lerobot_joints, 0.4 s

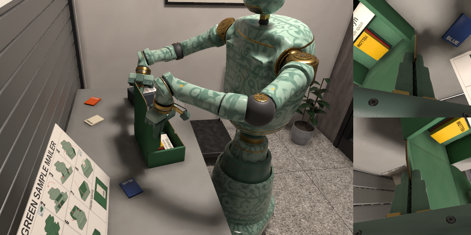R joints 52 45 -48 102 94 -68 -1, 553 -148 166, 37 61 -70, -86 51 -1, 2. L joints 91 34 -85 87 114 -96 23, 559 144 185, 10 -16 -98, 86 52 1, 2. Torso joints 320. Base. Camera 826 941 790, -33 -78 -53, -93 37 5
{"right_j1.pos": 52.4, "right_j2.pos": 45.1, "right_j3.pos": -47.5, "right_j4.pos": 102.0, "right_j5.pos": 94.2, "right_j6.pos": -68.4, "right_j7.pos": -1.1, "right_grip.pos": 2, "left_j1.pos": 90.6, "left_j2.pos": 33.8, "left_j3.pos": -84.9, "left_j4.pos": 87.4, "left_j5.pos": 113.7, "left_j6.pos": -95.8, "left_j7.pos": 23.4, "left_grip.pos": 2, "t1.pos": 320.3, "forward.pos": 0.0, "left.pos": 0.0, "turn_left.pos": 0.0}

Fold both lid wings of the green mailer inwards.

{"right_j1.pos": 46.4, "right_j2.pos": 43.5, "right_j3.pos": -49.5, "right_j4.pos": 118.4, "right_j5.pos": 60.2, "right_j6.pos": -73.2, "right_j7.pos": 44.9, "right_grip.pos": 0, "left_j1.pos": 93.2, "left_j2.pos": 34.6, "left_j3.pos": -89.9, "left_j4.pos": 96.5, "left_j5.pos": 106.8, "left_j6.pos": -92.0, "left_j7.pos": 56.6, "left_grip.pos": 0, "t1.pos": 320.2, "forward.pos": 0.0, "left.pos": 0.1, "turn_left.pos": 0.0}
